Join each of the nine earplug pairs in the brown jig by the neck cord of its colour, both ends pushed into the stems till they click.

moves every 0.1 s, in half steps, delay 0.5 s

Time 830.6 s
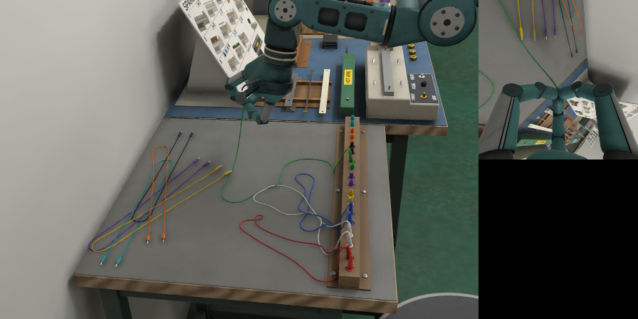C533 R500643513461578549485442580003t500490636i509505636m493504636e584590483

R582508446453592496500i492498494m505498497
R576504435450590492500i492498494m505498497
R569502430449584488500i492499494m505498497
R563502431452576482500i492499494m505498497
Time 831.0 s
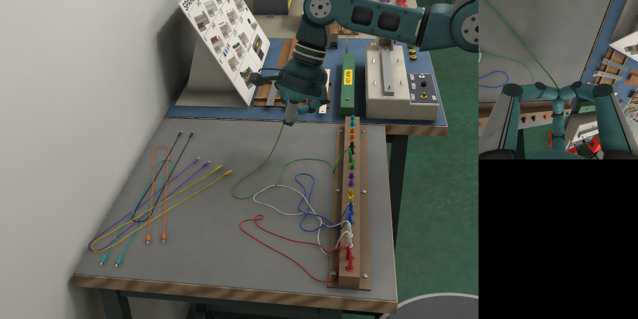C533 R525650513494592539547468583003t500490636i509505636m492504636e598593480

R551506443462564478500i492499494m505498497
R534514462475542482500i492499494m505498497
R519518479486522488500i492499494m505498497
Ri492499494m505498497
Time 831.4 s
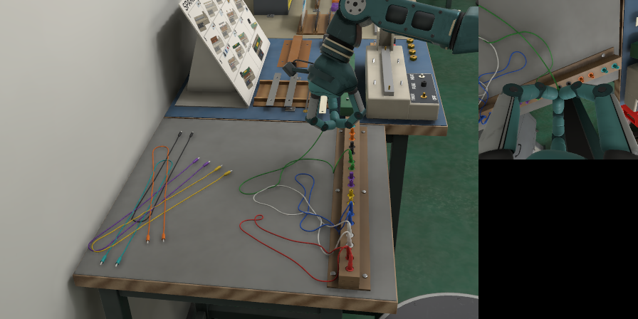C533 R544652500512599501591489540003t500490636i509505636m492504636e611593475

R502502498500502498500i491499494m505498497
R500500500500500500500i491499494m505498497
Ri491499494m505498497
Ri491499494m505498497
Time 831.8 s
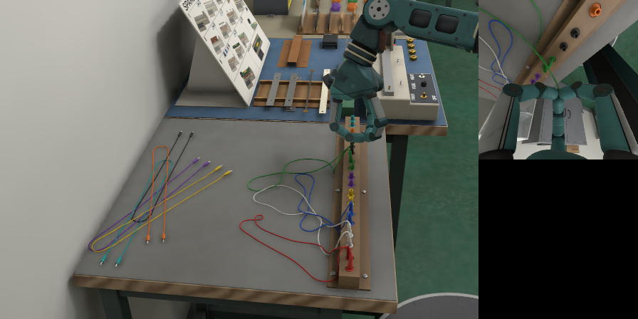C533 R555654487517593466598482499003t500490636i509505636m492504636e618592470

R491502497i491499494m505498497
R474510488i491499494m506498497
R467522483i491499494m506498497
R473536486i491499494m506498497
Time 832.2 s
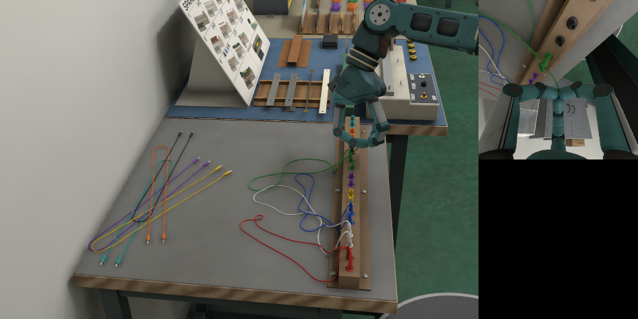C533 R556655486517591463598479495003t500490636i509505636m492504636e618592469

R485540492i491499494m505499497
R493532497i491499494m505499497
R498520498i491499494m505498497
R502514500i491499494m505498497
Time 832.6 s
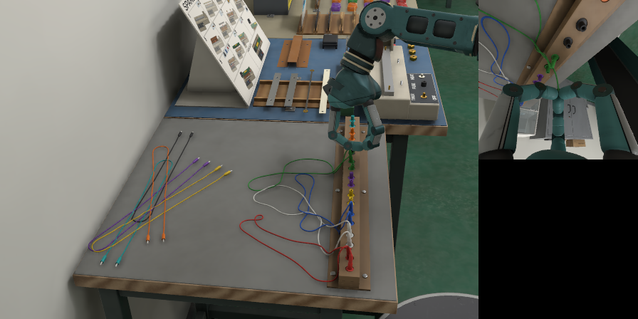C533 R553657484518591463598479495003t500490636i509505636m493504636e617592471

R502512500500500502500i491499494m505498497
R502514500i492499495m505499498
R500516502i492499495m505499497
R501518504i494496496m505497495
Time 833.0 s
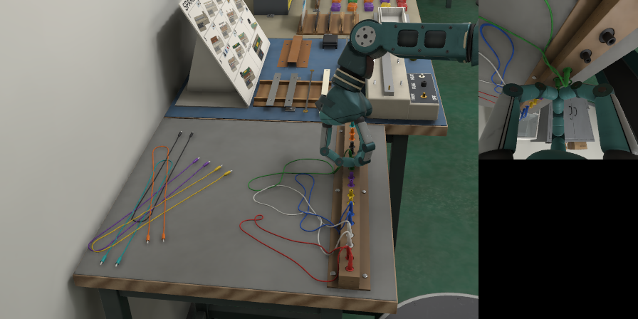C533 R550664483518591463598479495003t500490636i509505636m493504636e614593473

R499518506
R497514509
R495508509
R492504512
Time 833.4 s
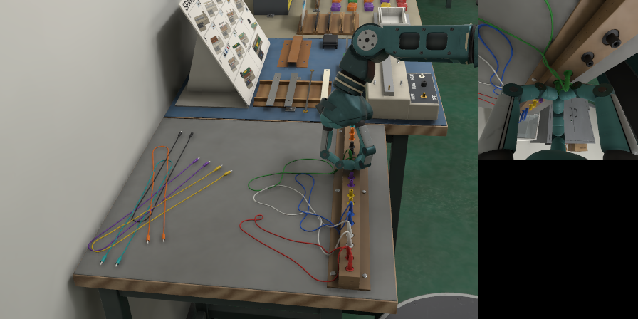C533 R550665482516591463598480495002t500491635i509505635m492504636e614593473

R490502514
R489502518
R487502518
R487502518
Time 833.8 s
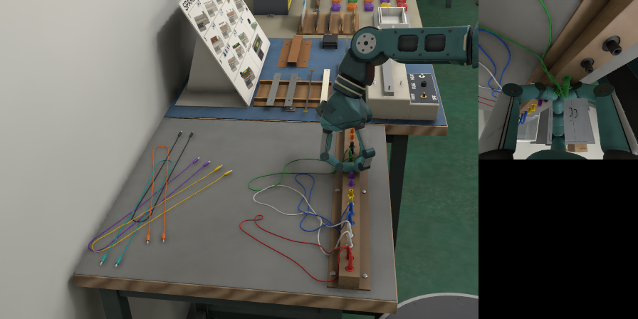C533 R550667483517591463598480495002t500491635i509505634m493504635e613593474

hold
hold
Rt500506496i492495495m507496494
Rt500511493i486492490m513492489
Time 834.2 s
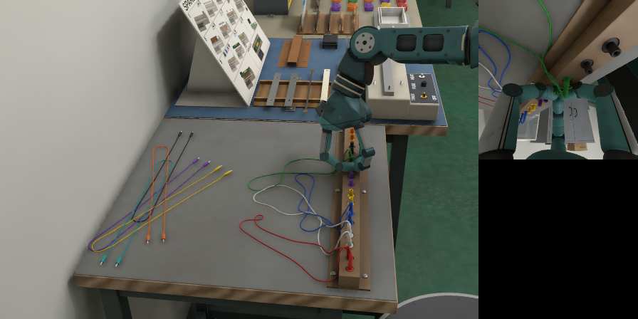C533 R550667483517591462598479496002t500491635i509505634m492504635e612593474

Rt500514489i482489484m518490483
R489500518t500514489
R490498512
R493494507i481489484
R496490501
R499484496
R499474496
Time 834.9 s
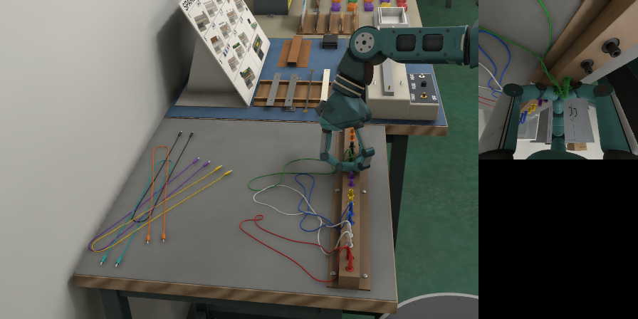C533 R550667483518591462598479496002t500491635i509505635m493504636e612593474

R502470498500498502500
R502470500502482514500
R502474502504462526500
R503484506508448533500
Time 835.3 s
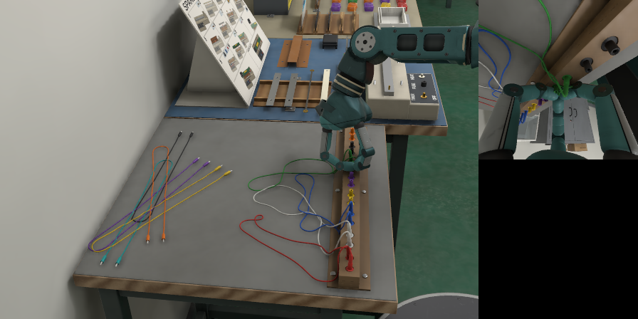C533 R550666483517591463598480495001t500492635i509505635m493504636e613593474

R501496506511442539500
R501500506512438538500
R501500506514438536500
R501502506518436534500
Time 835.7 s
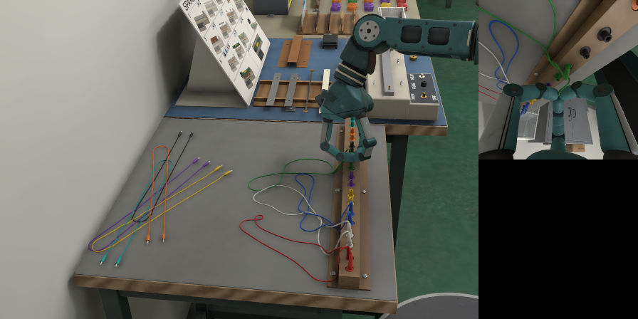C533 R550660483515592465599485500001t500491635i509505635m493504636e616592472

R501502506520436533500
R501502506523436531500
R501502506525440526500
R501500504522450521500
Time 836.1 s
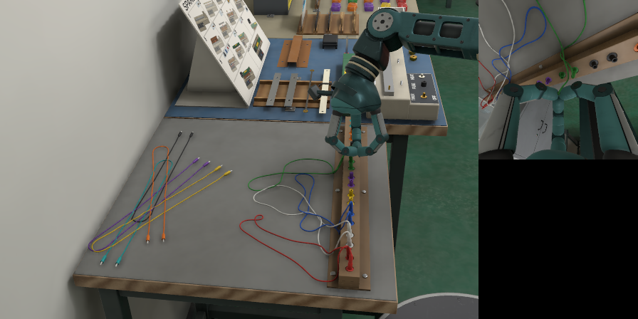C533 R550658484501597476591509541001t500491635i509505635m493504636e619592469

R501500504517462515500
R500500502509480507500
R498500502502494502500
hold
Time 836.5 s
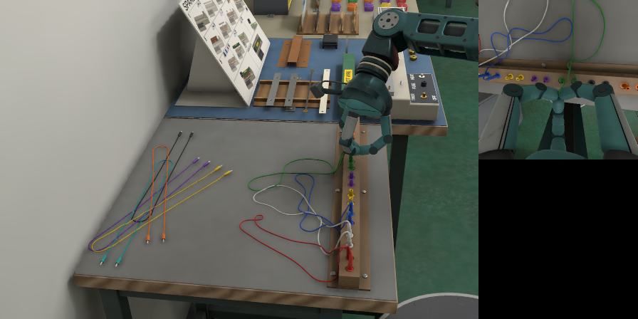C533 R550659486485598488557519580001t500491635i509505635m493504636e619592467

R500500500
R500496500
R500480500498506498500
R500464498493514495500
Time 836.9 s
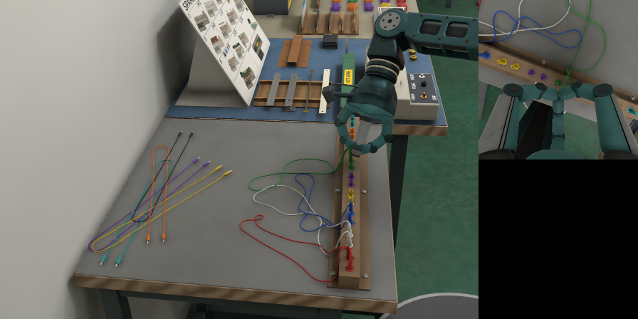C533 R550659486476597495530513595001t500491635i509505635m493504636e620591467

R499470496483538483500
R497486496473562472500
R495496495472576464500
R497500494473584458500
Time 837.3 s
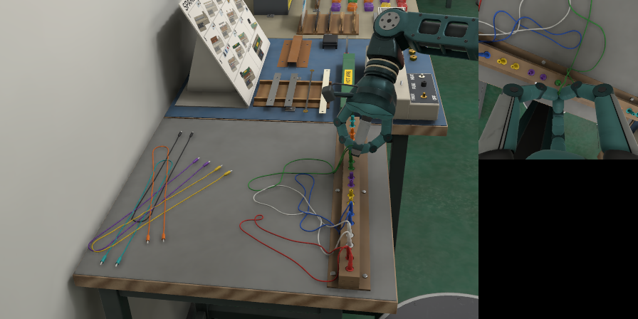C533 R549658487476597494529513595001t500491635i509505635m493504636e620591467

R499500492476586453500
R499500492480584453500
R497502492486576454500
R497508494491566457500
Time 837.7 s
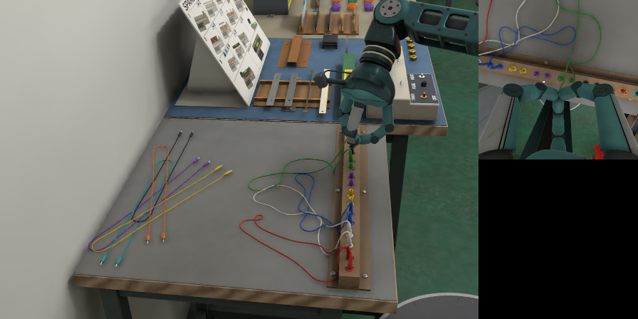C533 R549653486484598490549517585001t500491635i509505635m493504636e619592467

R497520496495544470500
R500530498498520486500
R502522498499506496500
hold
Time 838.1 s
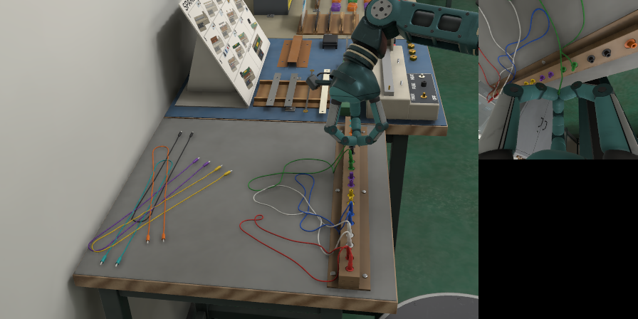C533 R549653484505596474593505536001t500491635i509505635m493504636e618592470

hold
R500500500500500500500
R500504500t500513490i482490485m516491484
R498518500t500511492i485491488m513492487
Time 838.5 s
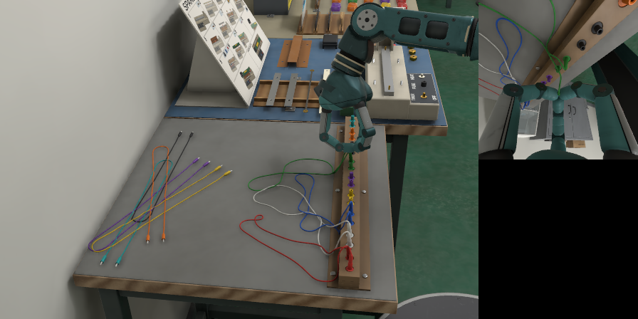C533 R549657483518591463598479496001t500491635i509505635m493504636e615593473

R498534502t500509494i487493491m511494490
R498532502t500508495i489494492m509495491
R500522500t500507496i490494493m508495493
R502516500i491495494m507496493
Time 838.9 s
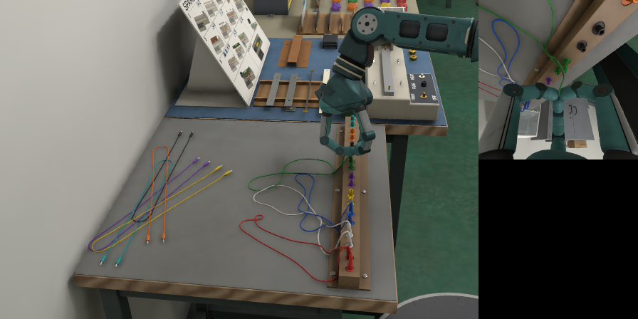C533 R549658483517591463598479495001t500491635i509505635m493504636e615593473

R502514500t500506496m507496494
R502512500m506496494
R500512500t500506497i492495495
R500512502m505497495
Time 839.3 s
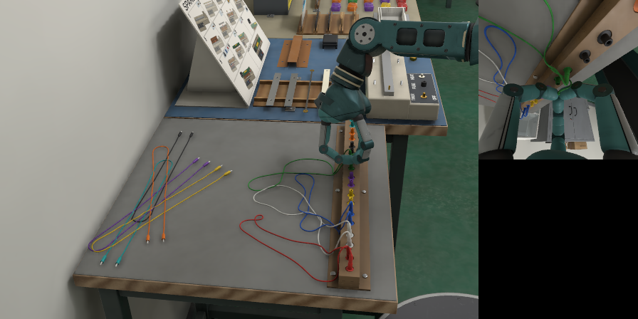C533 R549663483518591463598479495001t500491635i509505636m493504636e613593474

R497510505
R495508507t500505498i493496496
R494508511500500500500
R492506513
